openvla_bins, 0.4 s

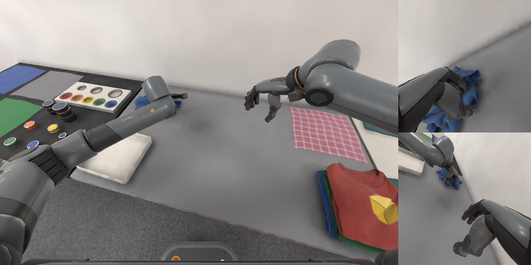R 193 -68 515, 0 65 76, -58 -62 53, 57, tips 16 10 123, 27 84 125, 6 84 125, -16 84 121. L -142 -105 728, -2 60 80, 18 79 -59, 34, tips 17 -22 123, 26 -71 125, 6 -73 124, -15 -72 121. Base. Head 0 50. Camera 1294, 0 -64 -77

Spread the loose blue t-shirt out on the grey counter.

128 128 128 128 128 128 151 128 128 128 128 128 128 128 128 128 128 128 128 128 126 129 128 128 128 58 128 123 128 127 133 128 128 132 128 128 131 128 128 128 128 128 128
